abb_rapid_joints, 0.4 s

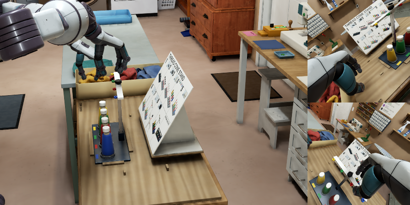R joints 150 44 -111 123 78 -59 62, 650 -46 346, 0 0 -100, 92 38 0, 40, tips 21 28 153, 33 88 155, 9 88 155. L joints 118 85 -97 134 61 -57 45, 571 329 186, 0 -1 -100, -98 21 -1, 36, tips 22 -30 154, 34 -86 155, 9 -86 155. Torso joints 441. Base. Camera 563 -1747 971, 13 90 -41, 99 -15 -2
T_ROB_R: MoveAbsJ [150.0,43.6,-111.4,122.7,78.3,-58.5,62.5], vmax, fine, tool0;
T_ROB_R: g_MoveTo 40.1;
T_ROB_R: Set_thumb [21.4,27.9,153.3];
T_ROB_R: Set_index [33.5,88.3,154.7];
T_ROB_R: Set_middle [9.2,88.4,154.8];
T_ROB_L: MoveAbsJ [118.4,85.3,-96.9,134.3,60.9,-57.1,45.5], vmax, fine, tool0;
T_ROB_L: g_MoveTo 36.1;
T_ROB_L: Set_thumb [21.6,-29.8,153.5];
T_ROB_L: Set_index [33.6,-86.1,154.8];
T_ROB_L: Set_middle [9.3,-86.4,154.7];
Set_torso [441.2];
Set_base [0.0,0.0,0.0];

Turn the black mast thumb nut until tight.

T_ROB_R: MoveAbsJ [151.6,57.0,-107.7,130.3,82.2,-63.9,55.2], vmax, fine, tool0;
T_ROB_R: g_MoveTo 40.4;
T_ROB_R: Set_thumb [21.4,28.1,153.2];
T_ROB_R: Set_index [33.4,88.1,154.6];
T_ROB_L: MoveAbsJ [118.6,85.3,-96.8,134.4,61.0,-57.3,45.5], vmax, fine, tool0;
T_ROB_L: g_MoveTo 36.3;
T_ROB_L: Set_thumb [21.5,-30.0,153.5];
T_ROB_L: Set_index [33.4,-86.7,154.8];
T_ROB_L: Set_middle [9.2,-86.5,154.7];
Set_torso [440.0];
Set_base [0.0,-0.1,0.0];
